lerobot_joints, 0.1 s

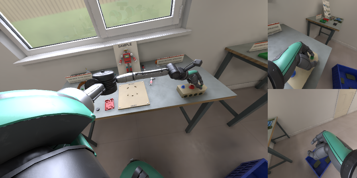R joints 44 99 -36 126 39 -74 145, 525 -469 194, 69 4 -72, 5 -100 0, 16, tips 15 25 124, 15 69 126, 7 43 74, -10 40 66, -21 39 60. L joints 76 38 -74 83 61 -31 68, 675 43 65, 7 -69 -72, -100 -9 -2, 10, tips 15 -28 124, 16 -64 125, 6 -44 74, -10 -40 66, -22 -39 60. Torso joints 168. Base. Head 40 34. Camera 163 57 464, 49 53 -69, 63 -76 -14
{"right_j1.pos": 44.5, "right_j2.pos": 98.7, "right_j3.pos": -35.5, "right_j4.pos": 125.6, "right_j5.pos": 38.8, "right_j6.pos": -73.6, "right_j7.pos": 145.1, "right_grip.pos": 16, "right_thumb_x.pos": 15.0, "right_thumb_y.pos": 25.3, "right_thumb_z.pos": 124.4, "right_index_x.pos": 15.3, "right_index_y.pos": 68.7, "right_index_z.pos": 125.7, "right_middle_x.pos": 6.8, "right_middle_y.pos": 43.1, "right_middle_z.pos": 73.9, "right_ring_x.pos": -10.0, "right_ring_y.pos": 39.9, "right_ring_z.pos": 65.8, "right_little_x.pos": -21.0, "right_little_y.pos": 39.3, "right_little_z.pos": 59.5, "left_j1.pos": 76.4, "left_j2.pos": 38.2, "left_j3.pos": -74.4, "left_j4.pos": 82.9, "left_j5.pos": 61.4, "left_j6.pos": -31.0, "left_j7.pos": 67.6, "left_grip.pos": 11, "left_thumb_x.pos": 14.6, "left_thumb_y.pos": -28.3, "left_thumb_z.pos": 124.2, "left_index_x.pos": 16.2, "left_index_y.pos": -63.5, "left_index_z.pos": 124.9, "left_middle_x.pos": 6.1, "left_middle_y.pos": -43.6, "left_middle_z.pos": 74.2, "left_ring_x.pos": -10.1, "left_ring_y.pos": -39.9, "left_ring_z.pos": 65.6, "left_little_x.pos": -21.6, "left_little_y.pos": -39.4, "left_little_z.pos": 59.7, "t1.pos": 168.5, "forward.pos": 0.0, "left.pos": 0.0, "turn_left.pos": 0.0, "pan.pos": 40.1, "tilt.pos": 34.4}

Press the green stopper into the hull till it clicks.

{"right_j1.pos": 44.5, "right_j2.pos": 98.1, "right_j3.pos": -35.3, "right_j4.pos": 125.2, "right_j5.pos": 38.7, "right_j6.pos": -73.9, "right_j7.pos": 144.6, "right_grip.pos": 16, "right_thumb_x.pos": 15.1, "right_thumb_y.pos": 25.0, "right_thumb_z.pos": 124.4, "right_index_x.pos": 15.3, "right_index_y.pos": 68.3, "right_index_z.pos": 125.7, "right_middle_x.pos": 6.7, "right_middle_y.pos": 43.0, "right_middle_z.pos": 73.5, "right_ring_x.pos": -10.1, "right_ring_y.pos": 39.9, "right_ring_z.pos": 65.5, "right_little_x.pos": -21.5, "right_little_y.pos": 39.4, "right_little_z.pos": 58.9, "left_j1.pos": 75.4, "left_j2.pos": 37.5, "left_j3.pos": -74.9, "left_j4.pos": 81.4, "left_j5.pos": 61.5, "left_j6.pos": -30.3, "left_j7.pos": 66.8, "left_grip.pos": 12, "left_thumb_x.pos": 14.8, "left_thumb_y.pos": -28.7, "left_thumb_z.pos": 124.2, "left_index_x.pos": 14.5, "left_index_y.pos": -65.7, "left_index_z.pos": 125.4, "left_middle_x.pos": 6.0, "left_middle_y.pos": -43.7, "left_middle_z.pos": 74.4, "left_ring_x.pos": -10.2, "left_ring_y.pos": -39.8, "left_ring_z.pos": 65.6, "left_little_x.pos": -21.3, "left_little_y.pos": -39.3, "left_little_z.pos": 59.3, "t1.pos": 167.9, "forward.pos": 0.0, "left.pos": -0.1, "turn_left.pos": 0.0, "pan.pos": 40.1, "tilt.pos": 34.4}
